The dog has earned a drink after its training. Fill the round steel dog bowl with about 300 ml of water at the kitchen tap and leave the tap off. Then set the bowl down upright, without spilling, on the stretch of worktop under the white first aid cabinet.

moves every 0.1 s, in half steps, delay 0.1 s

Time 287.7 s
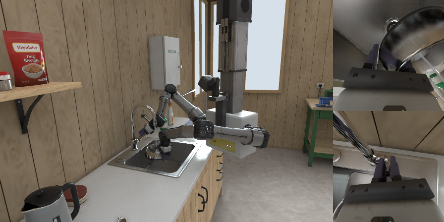C514 R443636640421558521515486598014e504566695 L485664591486596524449472581045e543594522

hold
hold
hold
hold
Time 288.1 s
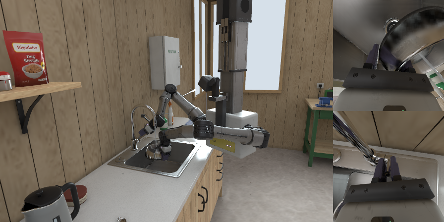C514 R443636640421558521516486598014e504566695 L485664591486596524449472581045e543594522

hold
hold
hold
hold
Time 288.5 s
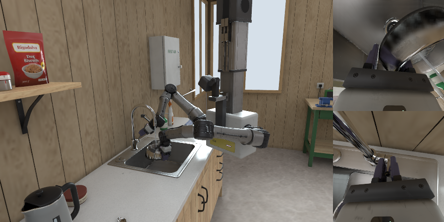C514 R443636640421558521516486598014e504566695 L485664591486596524449472581045e543594522

hold
hold
hold
hold
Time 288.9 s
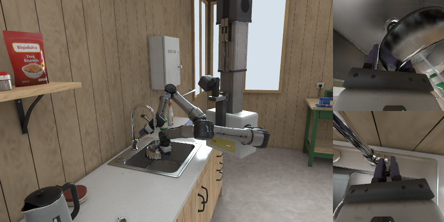C514 R443636640421558521516486598014e504566695 L485664591486596524449472581045e543594522

hold
hold
hold
hold
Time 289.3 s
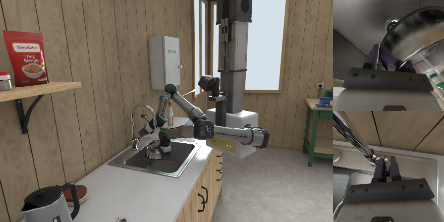C514 R443636640421558521516486598014e504566695 L485664591486596524449472581045e543594522

hold
hold
hold
hold
